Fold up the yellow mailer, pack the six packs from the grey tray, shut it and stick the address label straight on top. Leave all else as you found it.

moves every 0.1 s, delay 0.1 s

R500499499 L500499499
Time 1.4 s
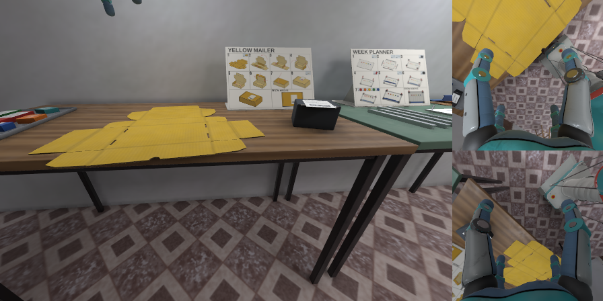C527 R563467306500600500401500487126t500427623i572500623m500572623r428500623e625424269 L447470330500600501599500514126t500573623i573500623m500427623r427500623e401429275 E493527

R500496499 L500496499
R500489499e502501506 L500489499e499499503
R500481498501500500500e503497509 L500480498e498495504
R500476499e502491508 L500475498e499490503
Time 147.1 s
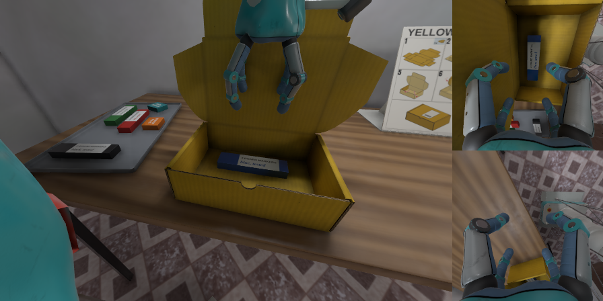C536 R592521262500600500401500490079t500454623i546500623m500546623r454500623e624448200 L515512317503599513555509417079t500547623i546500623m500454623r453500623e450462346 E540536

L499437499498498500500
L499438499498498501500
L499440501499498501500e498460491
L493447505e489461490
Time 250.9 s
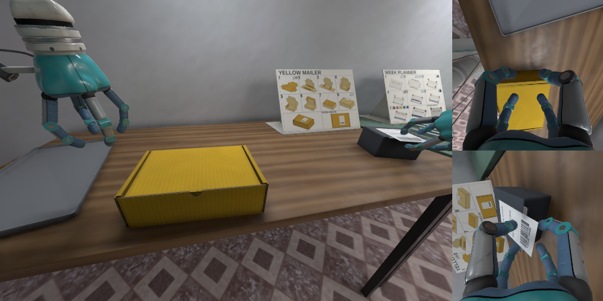C527 R640541357505567574427553457048t500469623i530500623m500530623r470500623e645464258 L443522319498599514420491559051t500533623i533500623m500468623r467500623e385475269 E489527

hold
Rt500504500i495500500m500495500r505500500
hold
Rt500504500i495500500m500494500r505500500
Rt500504500i495500500m500494500r505500500
Rt500504500i495500500m500494500r505500500
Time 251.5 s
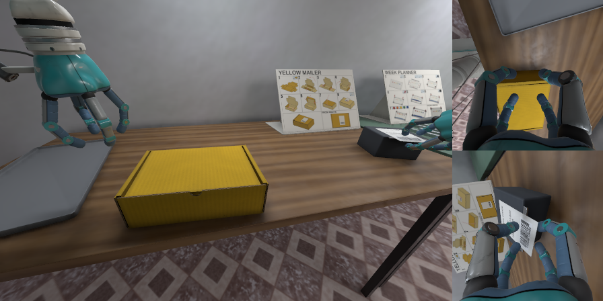C527 R640541357505567574427553457040t500473623i526500623m500526623r474500623e645464258 L443522319498599514420491559051t500533623i533500623m500468623r467500623e385475269 E489527

Rt500504500i495500500m500494500r505500500
Rt500504500i495500500m500494500r505500500
Rt500504500i495500500m500494500r505500500
Rt500504500i495500500m500494500r505500500
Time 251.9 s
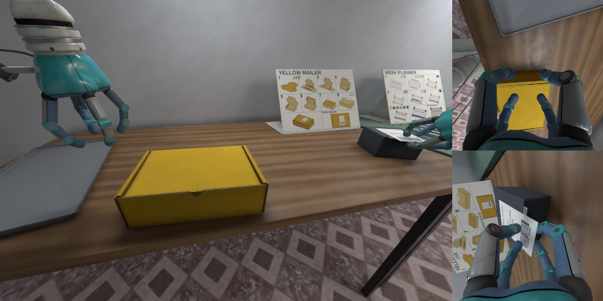C527 R640541357505567574427553457029t500478623i521500623m500520624r479500623e645464258 L443522319498599514420491559051t500533623i533500623m500468623r467500623e385475269 E489527

Rt500504501i495500500m500494500r505500500
Rt500504501i494500500m500494500r505500500
Rt500505500i494500500m500494499r506500500
Rt500506500i494500500m500494500r506500500
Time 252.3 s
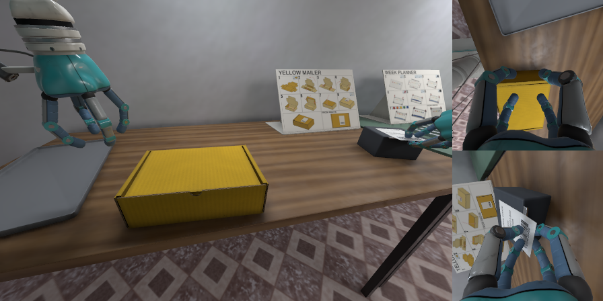C527 R640541357505567574427553457018t500482624i516500623m500513624r484500623e645464258 L443522319498599514420491559051t500533623i533500623m500468623r467500623e385475269 E489527

Rt500506500i494500500m500494500r506500500
Rt500506499i494500499m500499499r501500499
Rt500506499i499500499
Rt500506499
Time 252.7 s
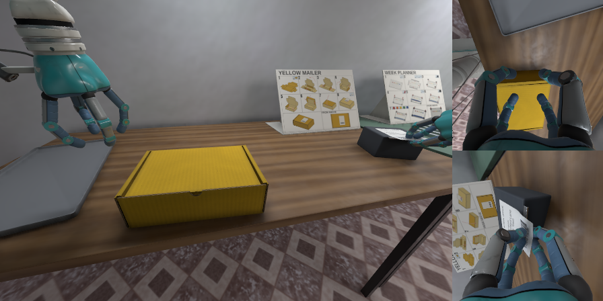C527 R639540357505567574427553457008t500489624i511500624m500511625r487500625e645464258 L443522319498599514420491559051t500533623i533500623m500468623r467500623e385475269 E489527

Rt500501499i496500498m500496498r504500498
Rt500506496i486500493m500487493r512500494
Rt500512492i478500487m500478487r520500489
Rt500516489i474500482m500474482r525500484
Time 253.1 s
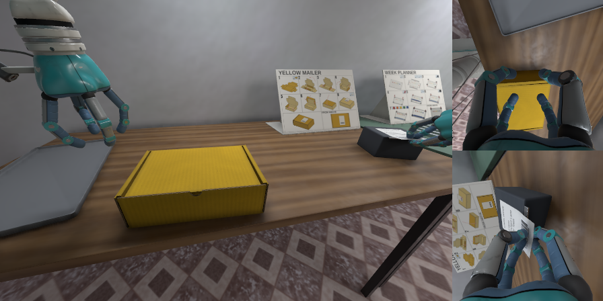C527 R640540358505567574427553457006t500491623i510500624m500510623r488500623e645464258 L443522319498599514420491559051t500533623i533500623m500468623r467500623e385475269 E489527

Rt500515490m500476484
R501503498t500514491
Ri477500484
hold
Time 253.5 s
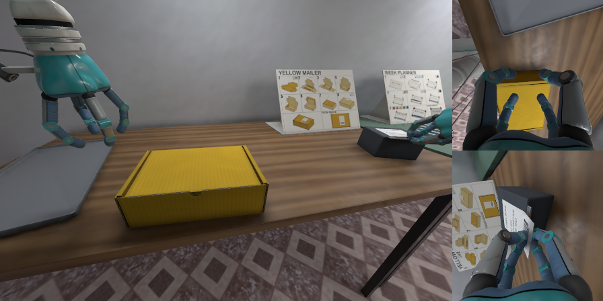C527 R640539358505566575427553458000t500493621i507500622m500507622r490500622e645464258 L443522319498599514420491559051t500533623i533500623m500468623r467500623e385475269 E489527

R501502497
R501501497
R501500497
R501500497
